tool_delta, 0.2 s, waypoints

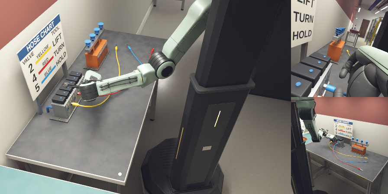R -264 882 988, -33 87 37, 25 -30 92, 14, tips 21 32 128, 23 78 131, 8 52 81, -13 50 72. Base. Camera 976, 3 69 72, 100 -5 0

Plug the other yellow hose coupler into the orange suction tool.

R498532498499500486502t501499500i499503500m500500507r500499506 B500500500
